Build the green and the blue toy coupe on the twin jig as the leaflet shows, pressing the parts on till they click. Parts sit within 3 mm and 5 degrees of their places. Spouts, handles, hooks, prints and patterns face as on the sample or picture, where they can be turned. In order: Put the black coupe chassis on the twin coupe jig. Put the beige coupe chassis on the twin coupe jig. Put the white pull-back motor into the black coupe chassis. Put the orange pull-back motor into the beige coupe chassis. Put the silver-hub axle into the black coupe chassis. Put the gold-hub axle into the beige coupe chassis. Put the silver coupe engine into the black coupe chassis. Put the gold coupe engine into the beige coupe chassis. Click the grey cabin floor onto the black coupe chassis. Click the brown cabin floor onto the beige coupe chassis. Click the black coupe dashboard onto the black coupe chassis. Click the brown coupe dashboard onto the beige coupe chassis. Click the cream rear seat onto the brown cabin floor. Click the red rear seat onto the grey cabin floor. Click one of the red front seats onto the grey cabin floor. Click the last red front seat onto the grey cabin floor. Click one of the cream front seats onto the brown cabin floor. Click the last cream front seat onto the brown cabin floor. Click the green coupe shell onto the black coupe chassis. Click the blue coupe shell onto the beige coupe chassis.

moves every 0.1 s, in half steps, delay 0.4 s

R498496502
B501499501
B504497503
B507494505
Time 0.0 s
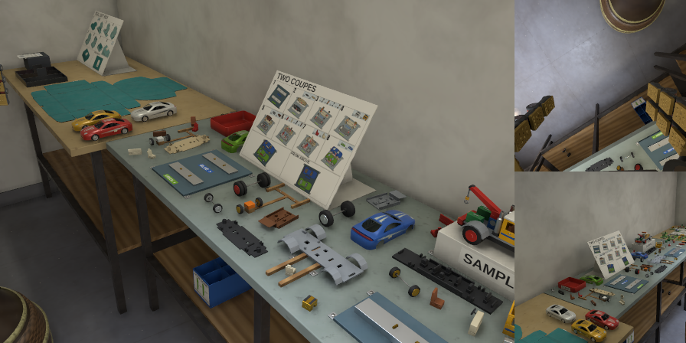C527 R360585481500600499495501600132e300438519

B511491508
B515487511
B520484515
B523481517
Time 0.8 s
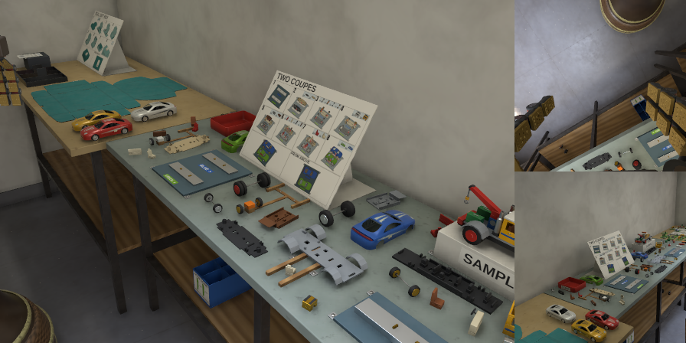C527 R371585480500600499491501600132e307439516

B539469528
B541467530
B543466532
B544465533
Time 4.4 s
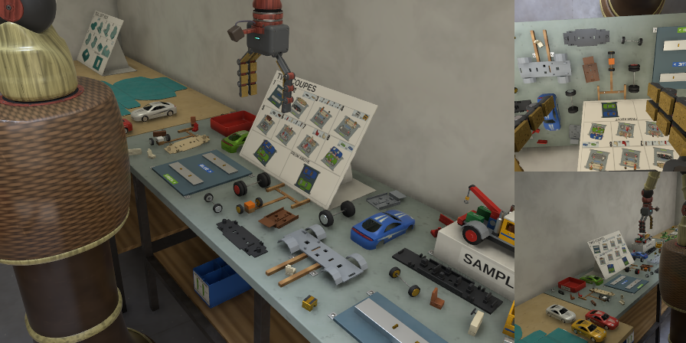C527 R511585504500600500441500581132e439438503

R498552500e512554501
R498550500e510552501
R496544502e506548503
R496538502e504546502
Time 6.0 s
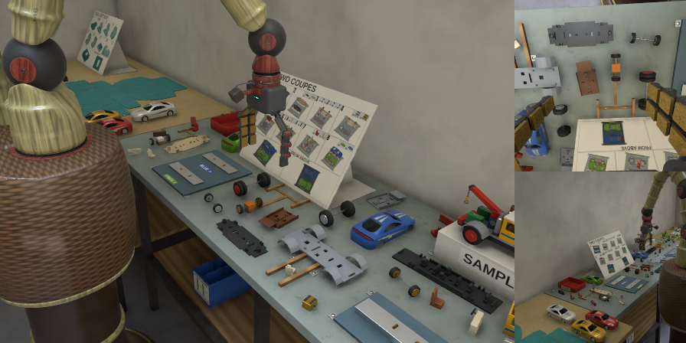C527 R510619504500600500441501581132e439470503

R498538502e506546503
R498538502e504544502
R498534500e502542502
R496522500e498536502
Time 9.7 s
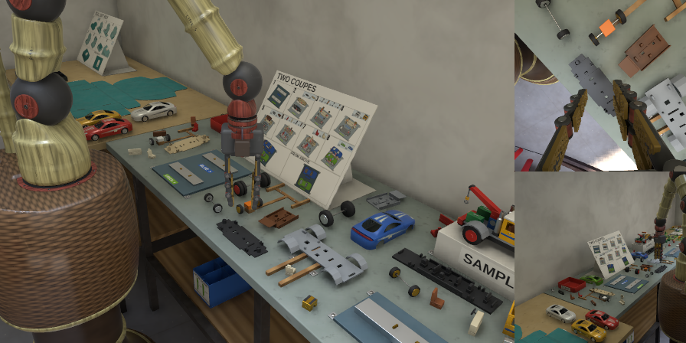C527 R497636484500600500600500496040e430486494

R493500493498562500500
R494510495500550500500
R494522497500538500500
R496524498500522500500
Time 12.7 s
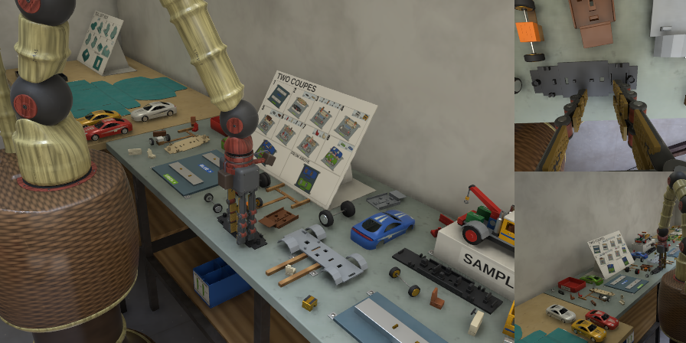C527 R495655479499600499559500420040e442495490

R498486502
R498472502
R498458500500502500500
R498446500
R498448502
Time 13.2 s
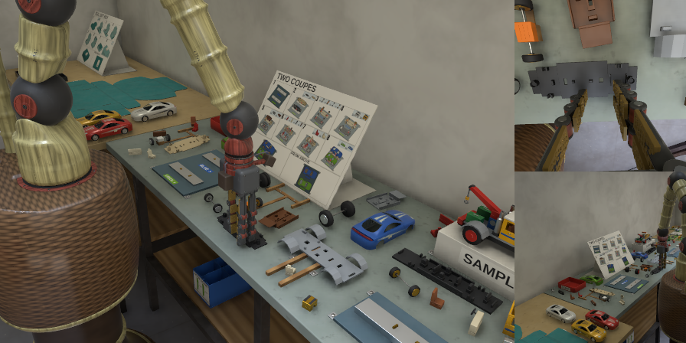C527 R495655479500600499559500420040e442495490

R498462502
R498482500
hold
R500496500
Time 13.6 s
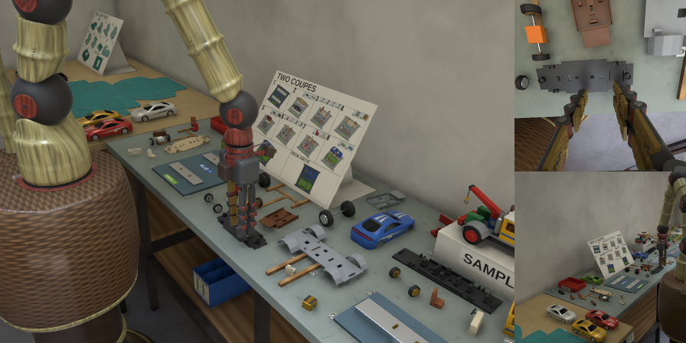C527 R495648479500600499559500419040e438492491

R498496502500500498500
hold
hold
hold
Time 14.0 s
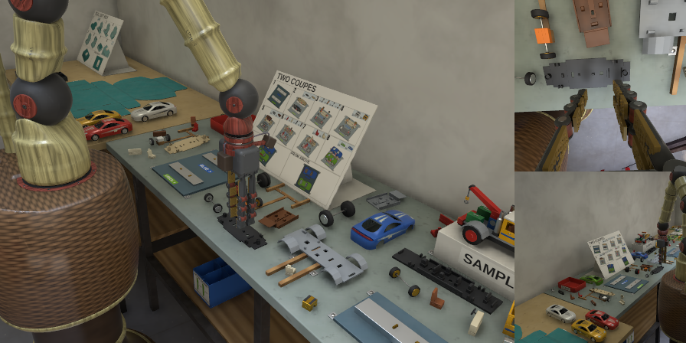C527 R495643479499600499559500419040e435489491

R497498508
R496500518
R495502528500498502500
R496506532
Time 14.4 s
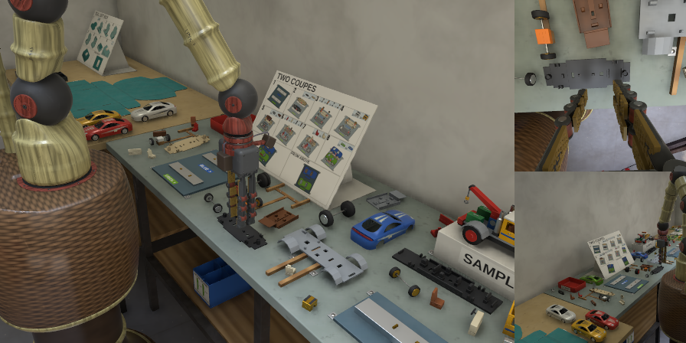C527 R495643479500600499559499419040e434489491

R497516528
R496526520
R497534510
R498536504
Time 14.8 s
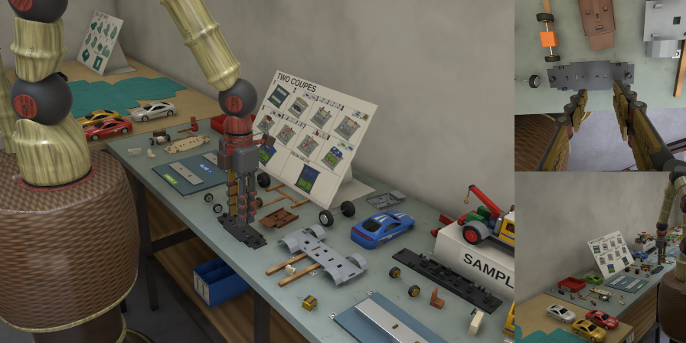C527 R495644482500600499559500419040e435489493

R498530502498498500500
R496522502
R496512502
R496508500
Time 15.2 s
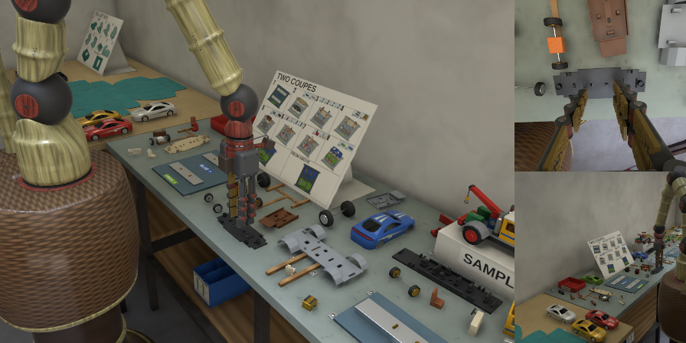C527 R495648486499600499559500420040e438492494

hold
hold
hold
R498498502500502500472
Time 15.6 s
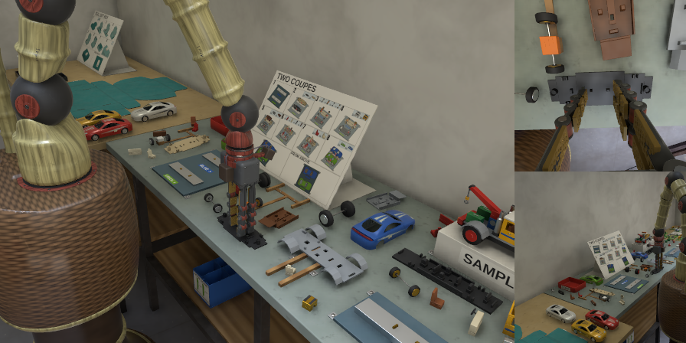C527 R495655487499600498560499420040e442495494

hold
hold
hold
hold
hold
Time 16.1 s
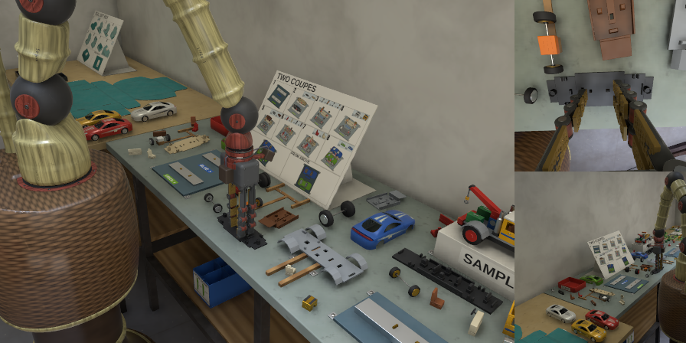C527 R495655486499600498560499420040e443495494

hold
hold
hold
hold
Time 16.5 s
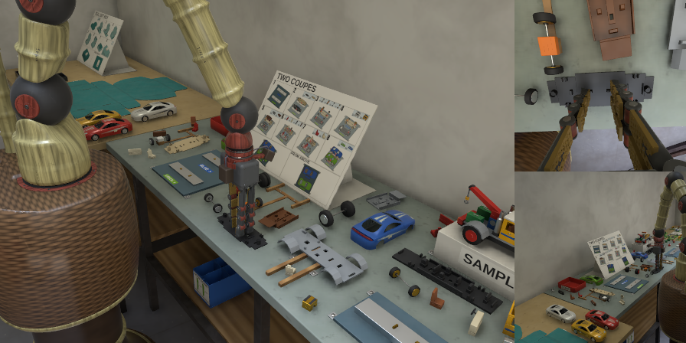C527 R495655487499600498559499420031e443495494

hold
hold
R498490500
R496480500500498500500
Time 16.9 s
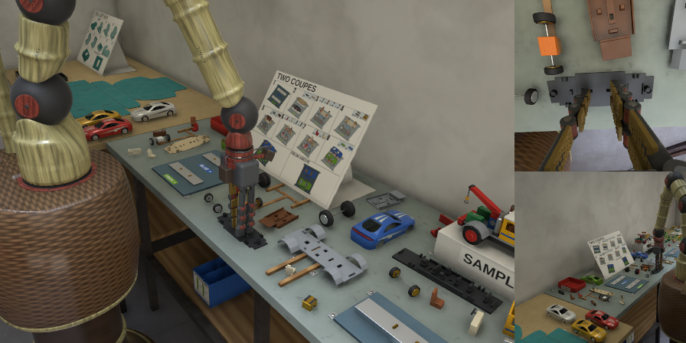C527 R495655487499600498559499420030e443495494

R496456502500496498500
R496434504500490498500
R495416509502480500500
R490418515502468502500
R485438522500454502500
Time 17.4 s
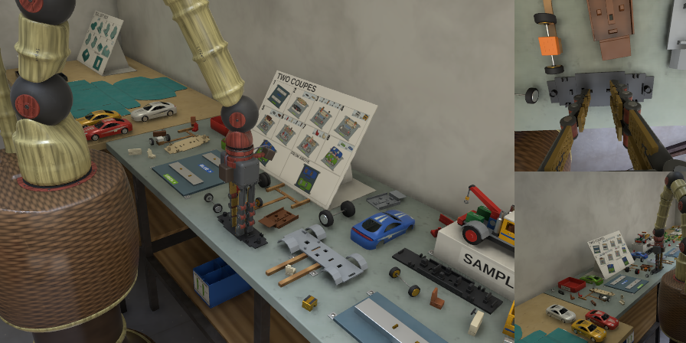C527 R495654486499600498560499420030e442495494

R480462530500442500500
R475482541500434500500
R470492549502432500500
R467496557502430500500
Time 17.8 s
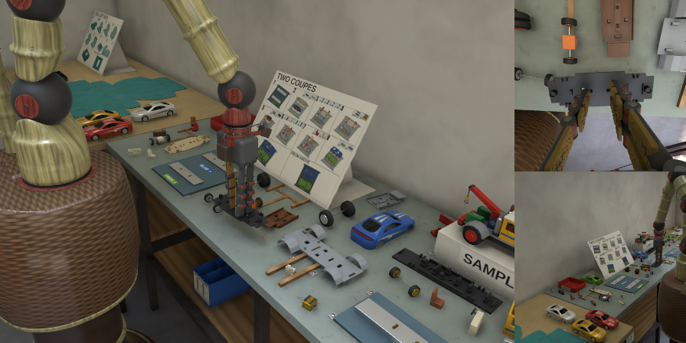C527 R494640488500600499569499428030e431487496

R461498560502430500500
R460496564500430500500
R458496566500432500500
R460496566502432500500
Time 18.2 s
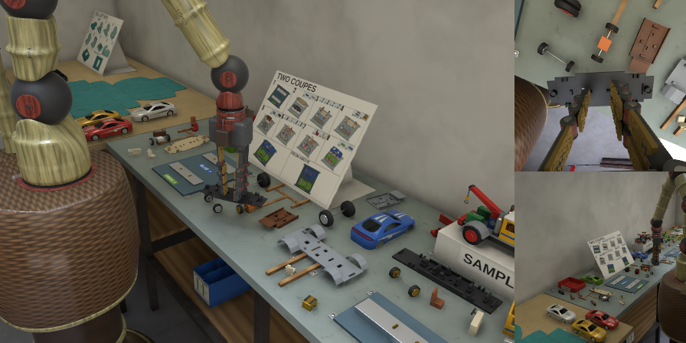C527 R490635496500600498593499464030e424483500

R458498566502430502500
R460498566502430502500
R460498568502430500500
R460498568502432500500
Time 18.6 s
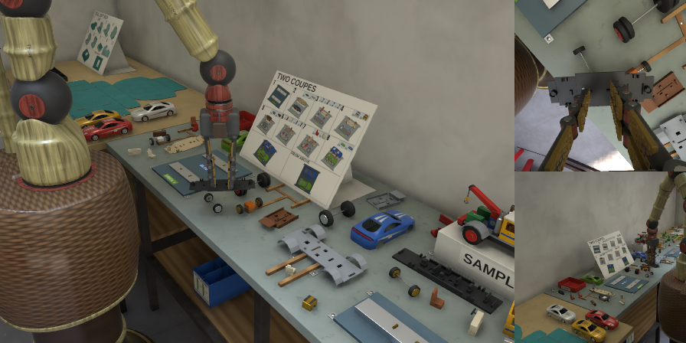C527 R483635508501600498599499512030e419482505

R460498566502432500500
R460498566502430502500
R460498566504430502500
R460496566504430502500
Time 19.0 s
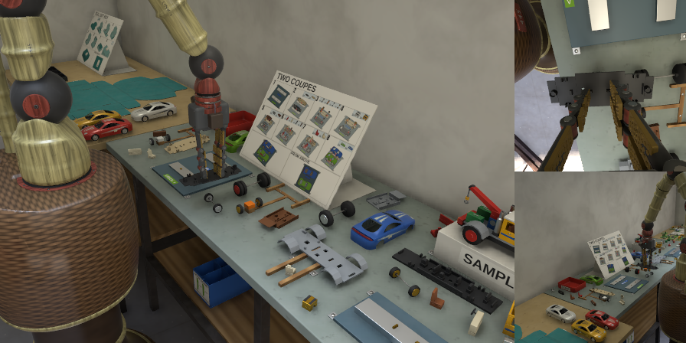C527 R476635520501600498585500552030e414481509

R460496566502432500500
R462496564502432500500
R465498560502430502500
R470500553502430502500
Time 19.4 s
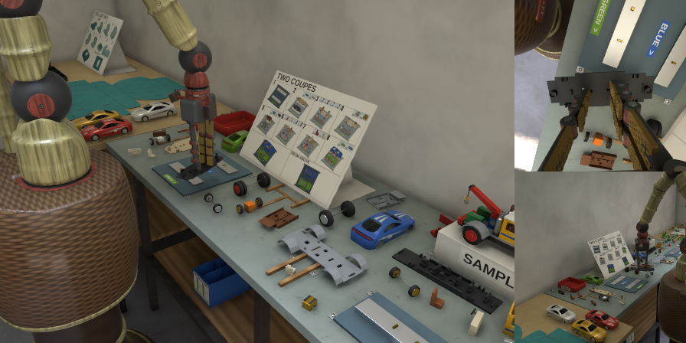C527 R467635536501600499545501589030e411480514

R475504545502432502500
R480516536502436500500
R483530526502444500500
R488546517502456500500
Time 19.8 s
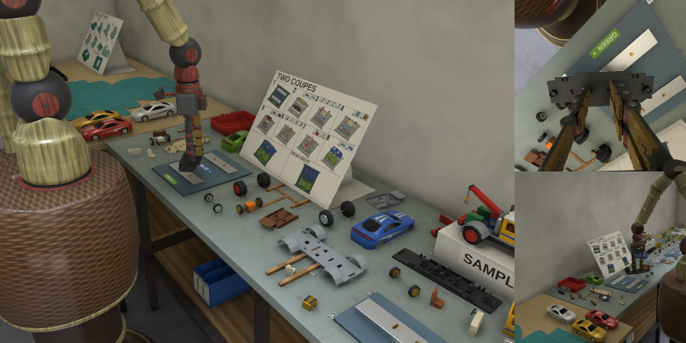C527 R460635549502600499499501600030e408480518

R493550509502468500500
R497538506502482500500
R498522500
R498506498
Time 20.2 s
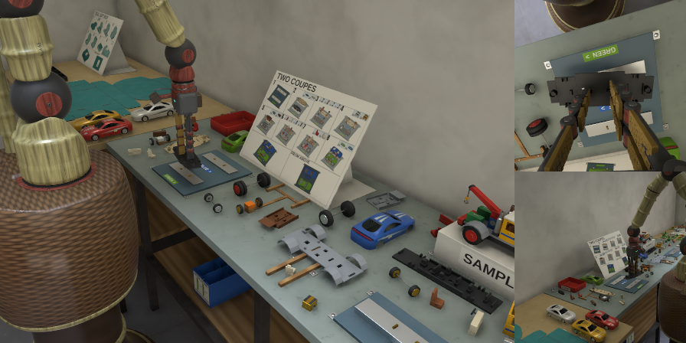C527 R455639557501600500456501590030e409481522

hold
R498496498500500500500
hold
R500498498
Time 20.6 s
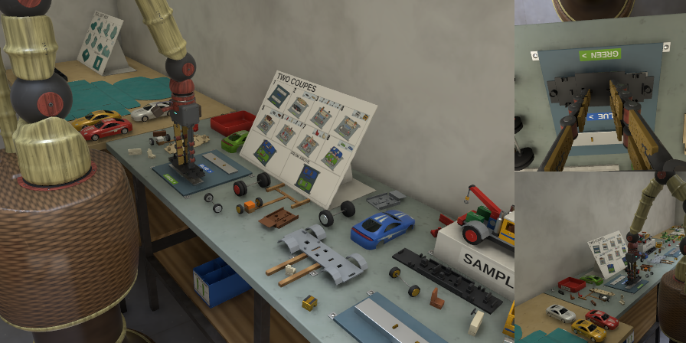C527 R454647559501600500442500582030e415485528

hold
hold
hold
hold
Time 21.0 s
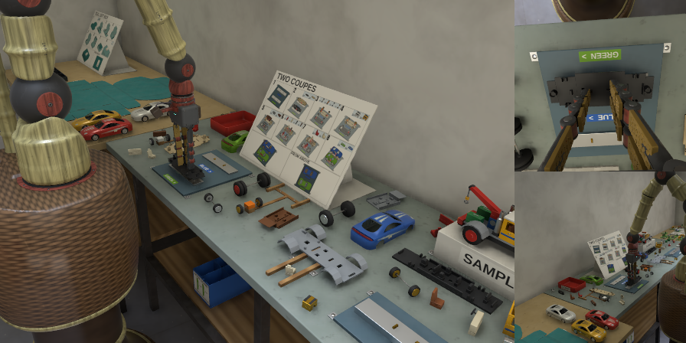C527 R454647559501600501442500582030e415486528

hold
R500496496
hold
R500498496
R500498496
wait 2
R498498498
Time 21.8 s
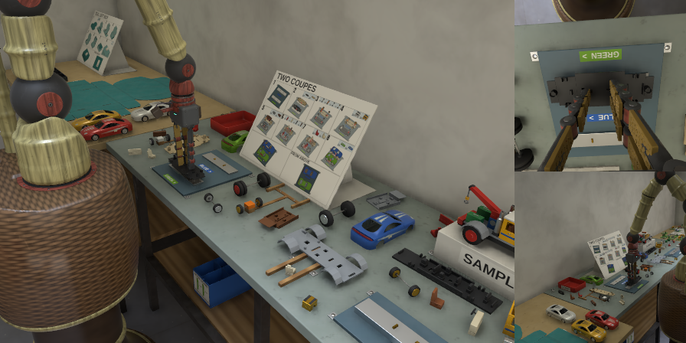C527 R454647559501600501442500582030e415486528

R496500500
R496504500502498498500
R496506500
R496506498502498498500
R496506500
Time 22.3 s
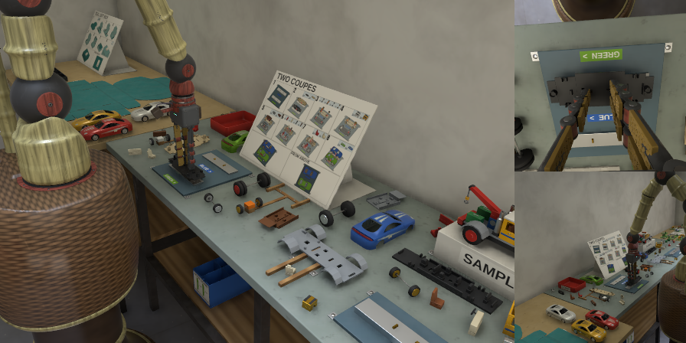C527 R454648559501600501442500582030e415486528

R496508498
R498508498
R500506498
R500504498
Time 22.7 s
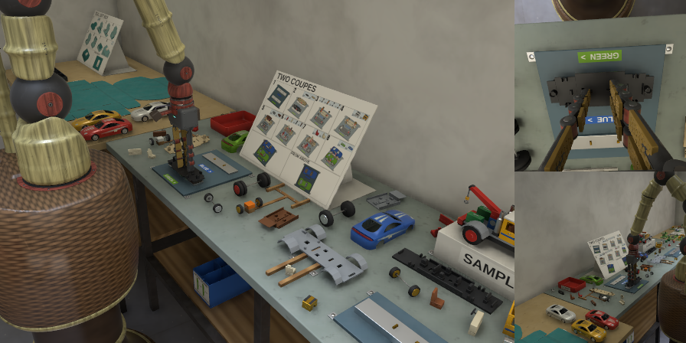C527 R454649559502600502441500581030e415486528

hold
hold
R498506498
R498510496
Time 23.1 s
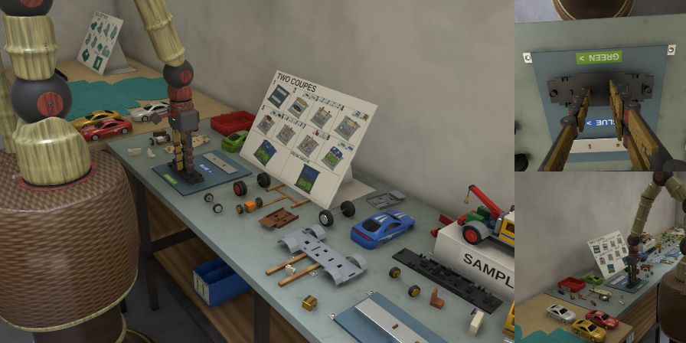C527 R453651559502600502441500581030e417487529

R498516496
R496524496
R496528496
R497530494
hold
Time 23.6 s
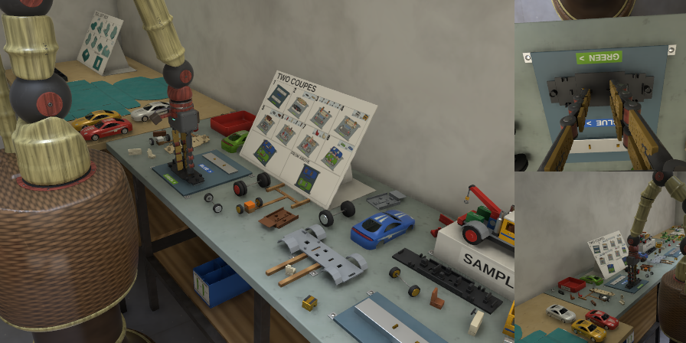C527 R453651559502600502441500581030e417488530

hold
R497526494
R496520496
R498512496
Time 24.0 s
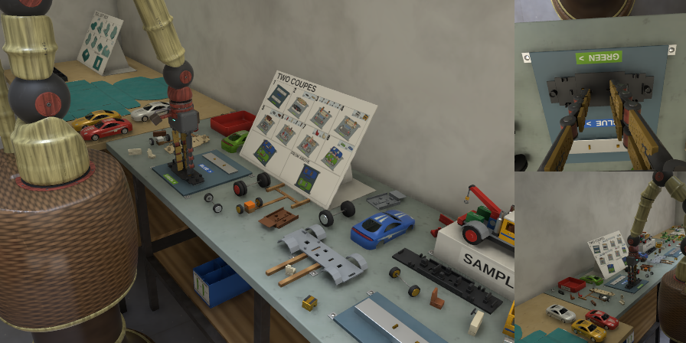C527 R453652559502600502441500581030e418488530

R498504496
R498498496
R498496496
R498494496
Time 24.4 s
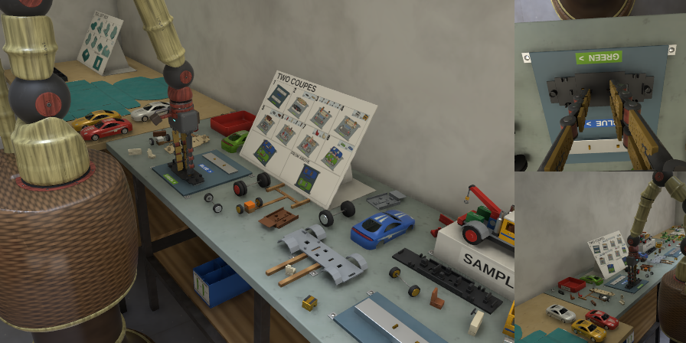C527 R453652559502600502441500581030e418488530

hold
hold
R498496496
hold
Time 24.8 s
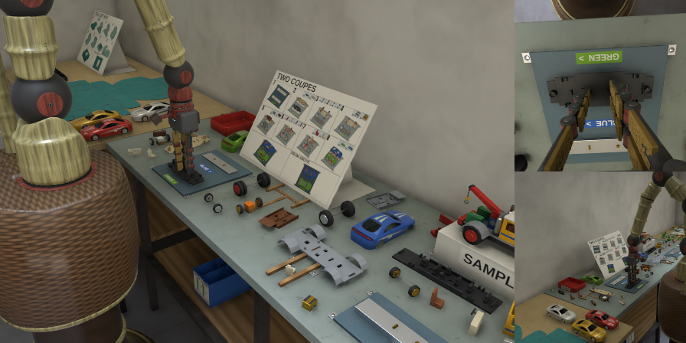C527 R453652559502600502441500581030e417488530

hold
hold
R498496496500500500510
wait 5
R500496500
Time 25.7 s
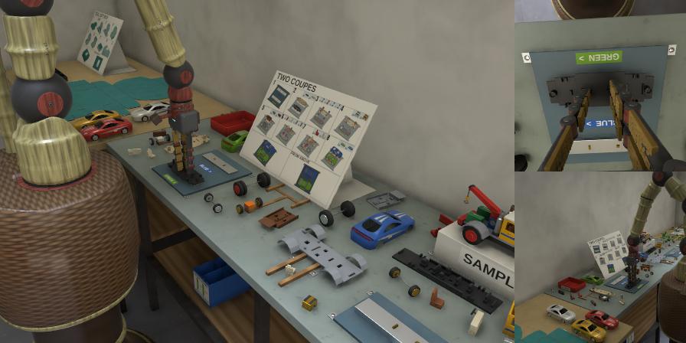C527 R453652559502600502441500581031e417488530

R500488500
R500472498
R500448500
R500434504500506500500
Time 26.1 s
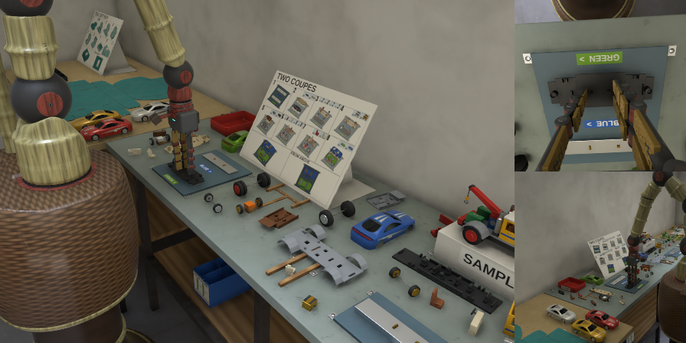C527 R453652559502600502441500581040e417488530

R499430512500516502500
R497442524498526504500
R497464540497538506500
R496484554497550508500
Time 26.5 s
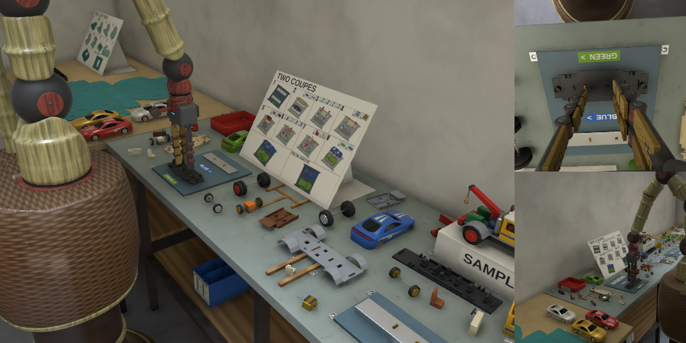C527 R453645559502600502442500581040e413485527

R492496570499560510500
R491496579501564510500
R490498587501566510500
R491496592503568510500
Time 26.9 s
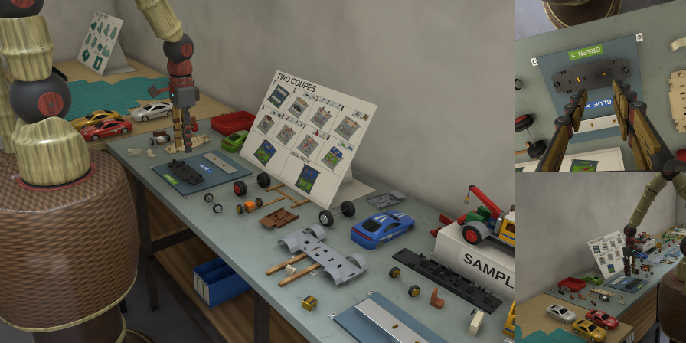C527 R453635565500600500460500592040e407481524

R491498594503568510500
R491496592505568509500
R490498585507566509500
R493498578509564507500
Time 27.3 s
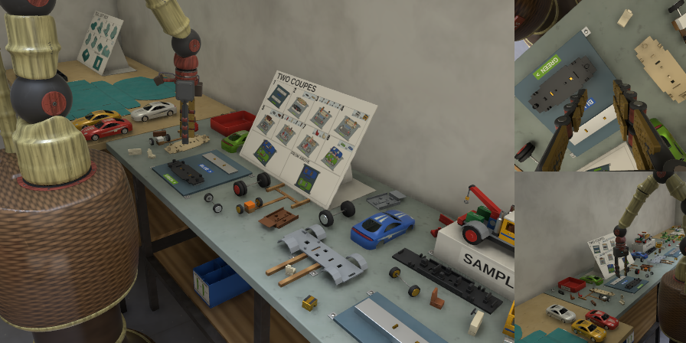C527 R451635582493600501503499600040e411483532

R495504564507558507500
R496512550507550505500
R496526534506536503500
R500532520506524501500
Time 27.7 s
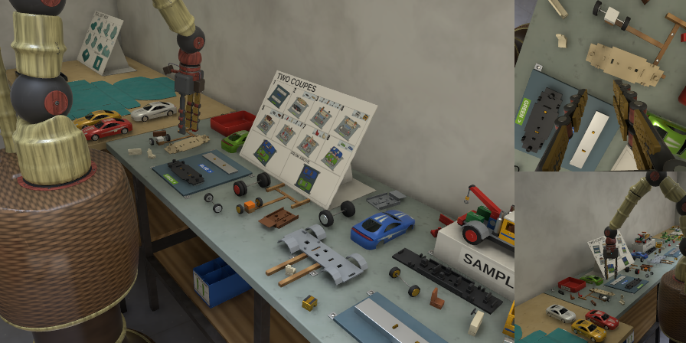C527 R449635601489599507548499588040e414487541

R499526510504512500500
R500514502502506500500
R498504498
hold
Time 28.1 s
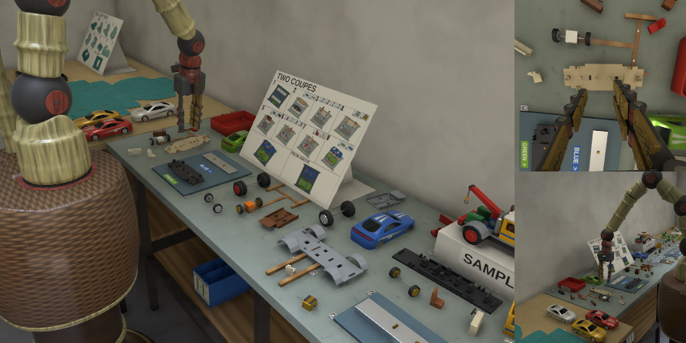C527 R449639610490598514572498569040e415489546

hold
hold
R500508498
R498518502
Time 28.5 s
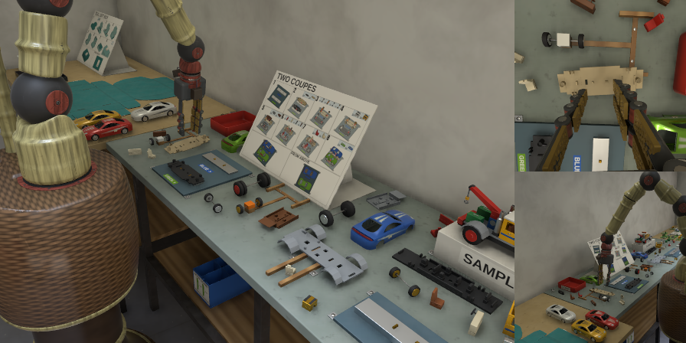C527 R449643612490598515575497566040e417492548

R496530504500498498500
R495532506
R496530504500498498500
R498524502
R498516500
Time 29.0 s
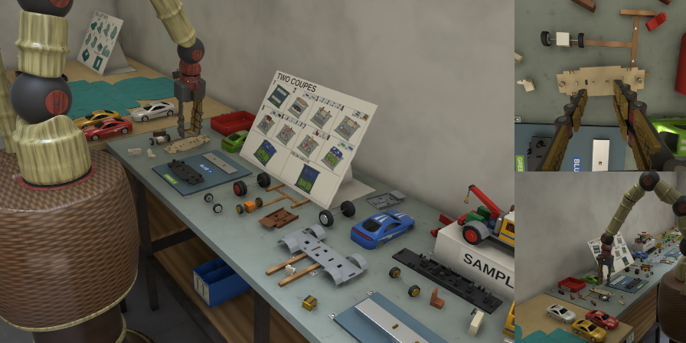C527 R448645612490598515575497566040e417493550

R498514500
R498510500
R498506500
hold
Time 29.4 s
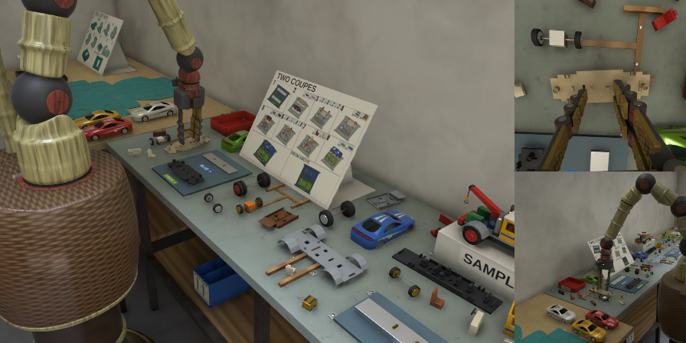C527 R448651613491598515574497567040e419496554

hold
hold
R500498498500500500490
R500498498500500500490
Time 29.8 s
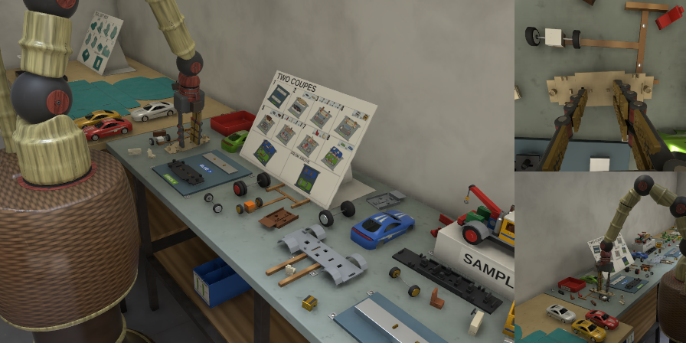C527 R448654613491598515574496567040e420498555

R500498498500500500490
hold
R498498496500500500474
hold
hold
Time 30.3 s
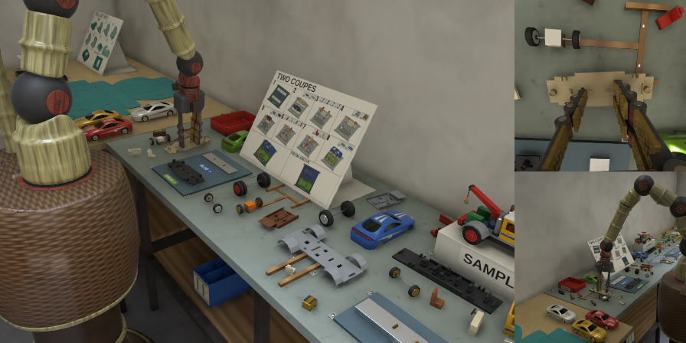C527 R448654614491598515574496567040e420498555

hold
hold
hold
hold
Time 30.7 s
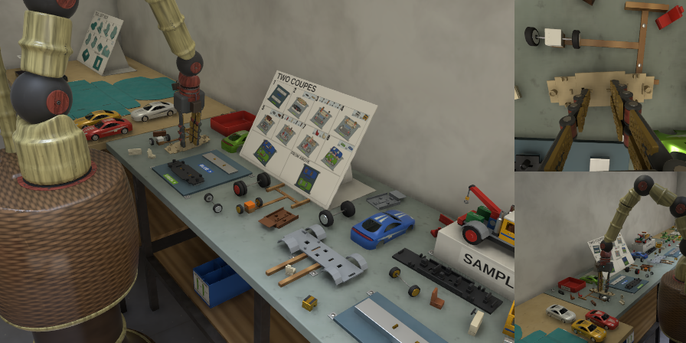C527 R448654613491598515574496567032e420498555

hold
hold
hold
hold
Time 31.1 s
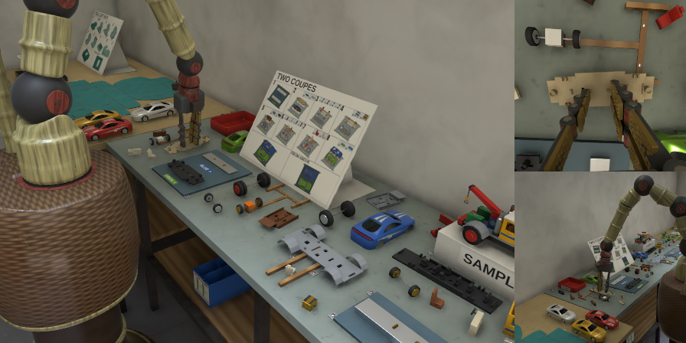C527 R447654613491598515574496567031e420498555

hold
R500492498
R500484498
R500464498
R500444496500496500500
R505426491500488498500
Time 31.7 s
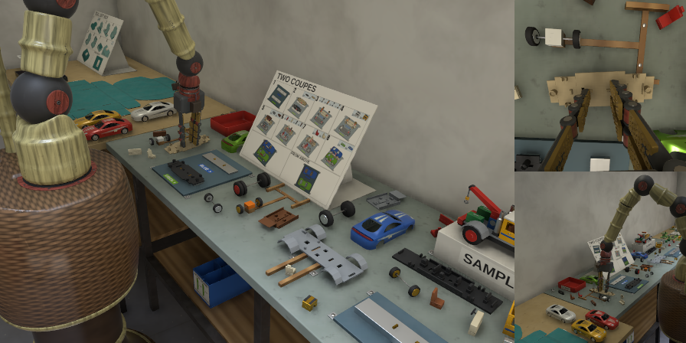C527 R447654613491598515574496567030e420498555

R512424483498478498500
R521438472496464498500
R528458463494452497500
R540478452494444497500
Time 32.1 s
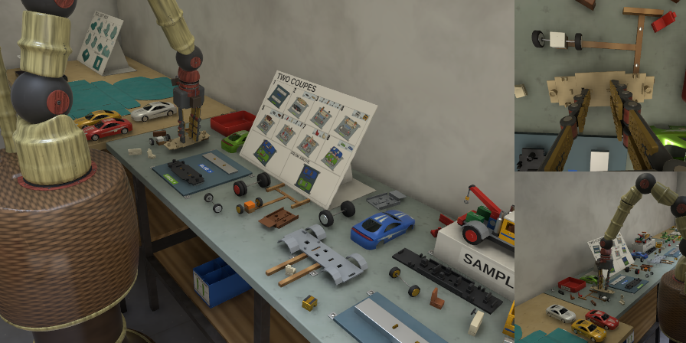C527 R448649613491598515574496568030e418495552

R547488443494438495500
R552496435495436493500
R554496430497434492500
R557498428497434492500
